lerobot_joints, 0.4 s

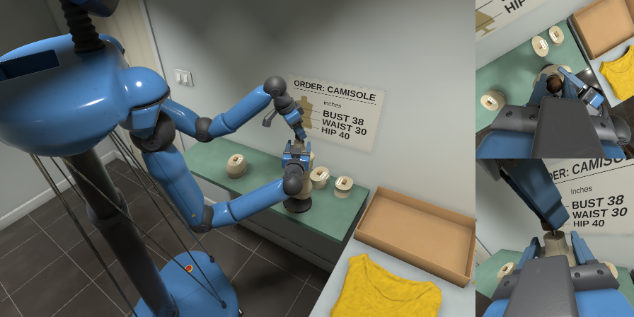R joints 22 4 106 81 -66 -68, 590 -202 1123, 74 67 0, 67 -74 0, 62. L joints -42 51 78 -10 -105 19, 594 -202 1176, 40 -14 -91, -33 -94 0, 32. Torso joints 747. Base. Camera -30 -875 1778, 36 70 -61, 84 -53 -10
{"right_j1.pos": 21.6, "right_j2.pos": 3.6, "right_j3.pos": 106.0, "right_j4.pos": 80.7, "right_j5.pos": -65.6, "right_j6.pos": -68.3, "right_grip.pos": 66, "left_j1.pos": -42.2, "left_j2.pos": 50.5, "left_j3.pos": 78.2, "left_j4.pos": -9.6, "left_j5.pos": -105.2, "left_j6.pos": 18.6, "left_grip.pos": 34, "t1.pos": 746.7, "forward.pos": 0.0, "left.pos": 0.0, "turn_left.pos": 0.0}

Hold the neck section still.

{"right_j1.pos": 21.6, "right_j2.pos": 3.7, "right_j3.pos": 105.9, "right_j4.pos": 80.8, "right_j5.pos": -65.6, "right_j6.pos": -68.3, "right_grip.pos": 31, "left_j1.pos": -42.2, "left_j2.pos": 50.5, "left_j3.pos": 78.2, "left_j4.pos": -9.6, "left_j5.pos": -105.2, "left_j6.pos": 18.6, "left_grip.pos": 21, "t1.pos": 746.7, "forward.pos": -0.1, "left.pos": 0.1, "turn_left.pos": 0.0}
